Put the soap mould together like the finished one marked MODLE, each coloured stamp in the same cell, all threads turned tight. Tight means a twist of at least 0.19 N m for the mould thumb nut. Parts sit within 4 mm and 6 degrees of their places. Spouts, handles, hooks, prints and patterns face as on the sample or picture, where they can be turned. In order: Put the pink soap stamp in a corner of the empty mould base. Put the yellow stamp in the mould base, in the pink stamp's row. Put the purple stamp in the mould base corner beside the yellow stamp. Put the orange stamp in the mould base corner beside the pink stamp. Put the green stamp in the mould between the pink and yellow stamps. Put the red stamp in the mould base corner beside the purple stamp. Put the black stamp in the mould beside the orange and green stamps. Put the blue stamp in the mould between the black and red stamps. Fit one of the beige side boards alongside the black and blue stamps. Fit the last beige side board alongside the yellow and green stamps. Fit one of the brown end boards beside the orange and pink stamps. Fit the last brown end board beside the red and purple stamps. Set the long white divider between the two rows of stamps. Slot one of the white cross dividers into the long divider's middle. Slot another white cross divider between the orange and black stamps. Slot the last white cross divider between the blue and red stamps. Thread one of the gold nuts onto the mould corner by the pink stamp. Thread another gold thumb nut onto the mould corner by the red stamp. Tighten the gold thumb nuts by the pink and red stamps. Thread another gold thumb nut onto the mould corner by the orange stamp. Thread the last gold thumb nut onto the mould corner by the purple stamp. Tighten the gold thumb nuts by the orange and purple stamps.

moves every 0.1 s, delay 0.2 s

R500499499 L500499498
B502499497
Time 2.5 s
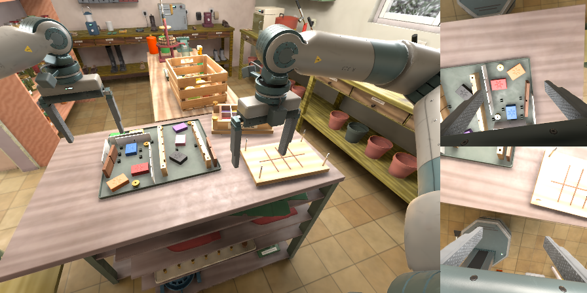C540 R526588347500600500594500533128e609534345 L406588371500600500406500466128e372534294 E481540

B506497488
B511494475
B517490462
B522486451
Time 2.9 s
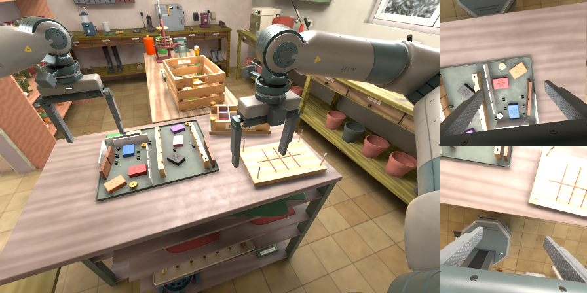C540 R526588348500600500594500533128e610534346 L406588371500600500406500466128e373534295 E481540

B526483441
L502499500 B529481432
B532480426
B534478422
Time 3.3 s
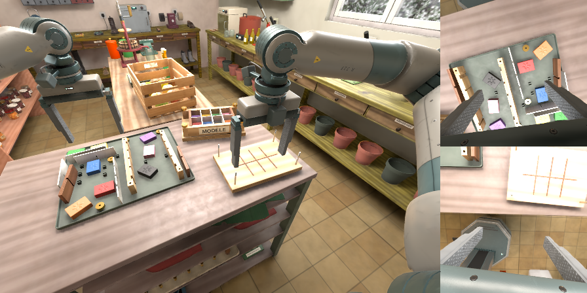C540 R526588347500600500594500533128e610534345 L406588371500600500406500466128e373534294 E481540

R500499498 B535477420
B535477419
B534478421
B532479425
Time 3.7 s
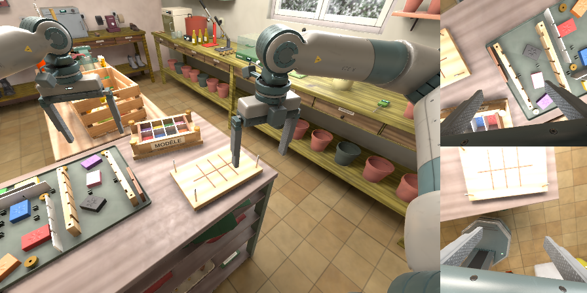C540 R526588347500600500594500533128e610534345 L406588371500600500406500466128e373534293 E481540

B529481432
B526484441
B522487451
B517490461
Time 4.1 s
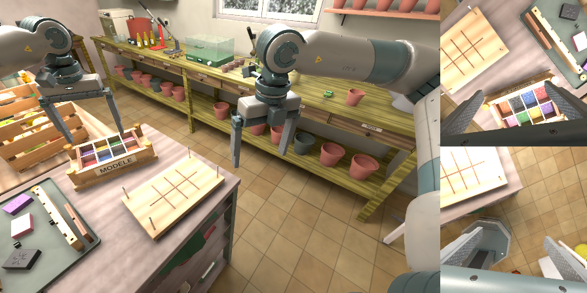C540 R526588347500600500594500533128e607534345 L406588371500600499406500466128e370533289 E481540

B511493473
B506497487
hold
hold
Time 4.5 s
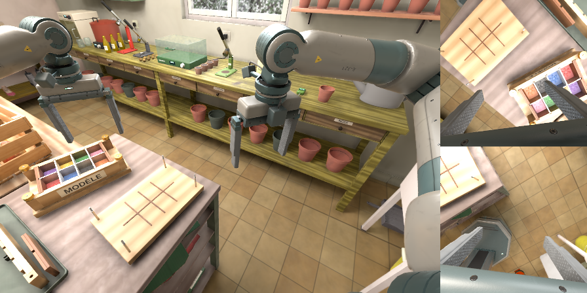C540 R525588346500600500594500533128e609534344 L405588370500600499406499466128e371533293 E481540

hold
hold
hold
hold
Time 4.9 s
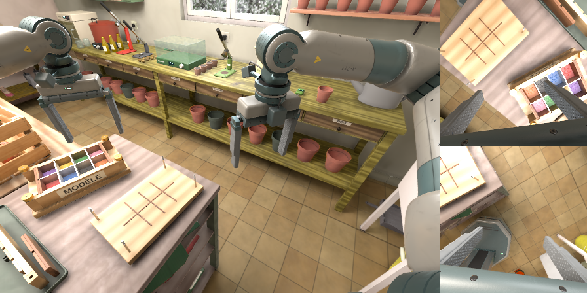C540 R526588347500600500594500533128e610534345 L406588371500600500406500466128e372534294 E481540

hold
hold
E504500
E522502
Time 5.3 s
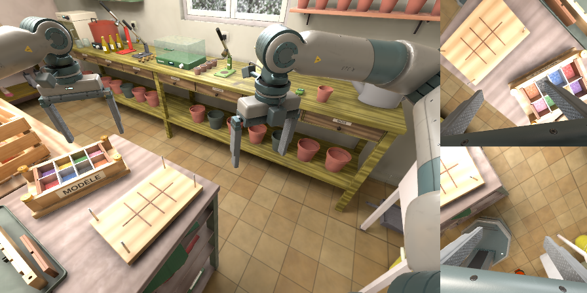C540 R526588347500600500594500533128e609534345 L406588371500600500406500466128e372534294 E481540

E552505
E587508
E616510
E634512
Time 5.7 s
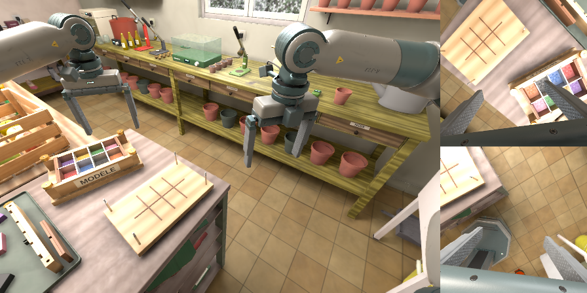C541 R544588341500600500598500517128e626534326 L430588385500600500402500482128e384533314 E490541

E638512
E626511
E600509
E563506
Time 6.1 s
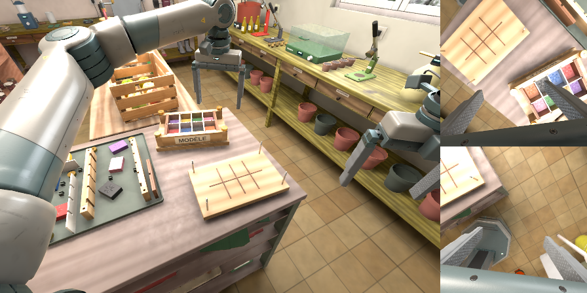C544 R595587302500600500593500463128e657533246 L521587399500600500407500536128e445533363 E522544

hold
hold
hold
hold
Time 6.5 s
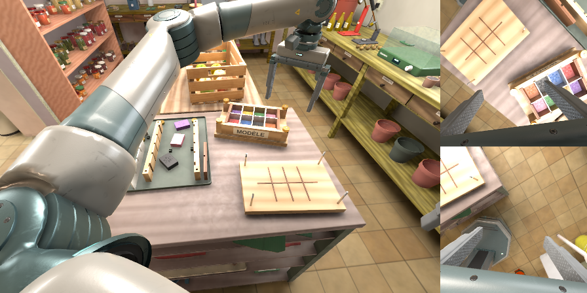C545 R608587280500600500583500444128e656533211 L557587391500600500417500556128e474532372 E534545

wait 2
R502501496 L494502500500499500500
R507504492 L487506501500498500500
R515509484 L474514504500496500500
R521513476 L463521506500495500500
R527516470 L452527508500494500500
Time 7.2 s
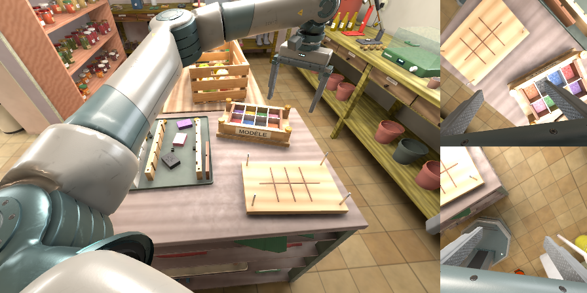C545 R610588279500600500583500444128e657534208 L555588391500600500416500555128e471533373 E534545

R530517467 L445530509500493500500
R532518466 L440531509500492500500
R532518466 L438529510500492500500
R529517469e495512457 L436526510500492500500
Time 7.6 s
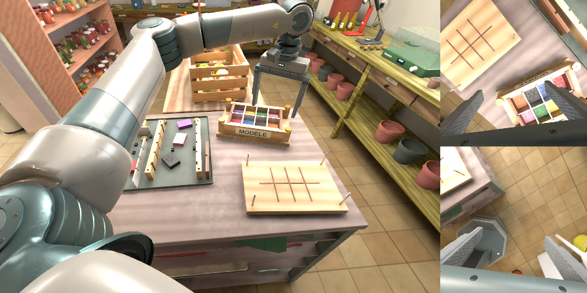C545 R619593269500600500583500444128e658540193 L540597394500600500413500549128e454539376 E534545

R524514474 L435522511500492500500
R517510481 L434518511500492500500
R511506487 L433516511499492500500
R506503493 L432514511499492500500
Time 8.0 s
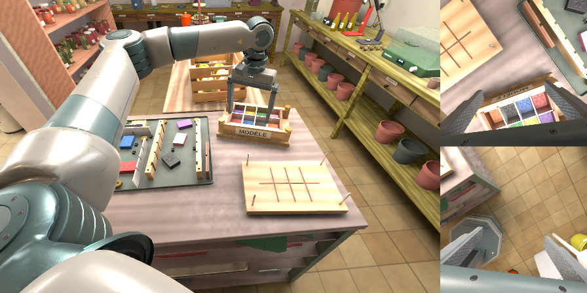C545 R629599260500600500583500444128e656544179 L519606398500600501409500541128e434544375 E534545

L431512511500492500460e446506485
L432511511500492500460e446504482
L432511511500492500460
L432511511500492500475
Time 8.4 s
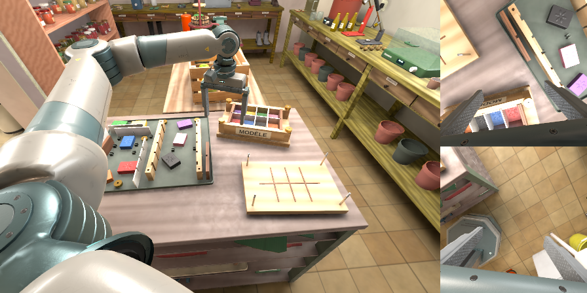C545 R631600258500600500583500444128e656545177 L497611401500600500405500532101e415547370 E534545

L432512511500492501500
L433515510500492501500
L437521510500492501500
L446530509500493500500
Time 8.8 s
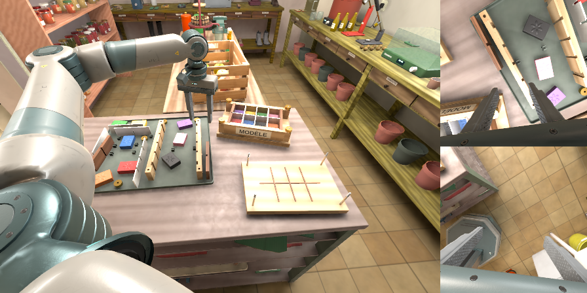C545 R631600258500600500583500444128e656545177 L472615406500600500402500522062e399549362 E534545

L457539507500495500500
L473543504500497500500
L486541501
L496531499
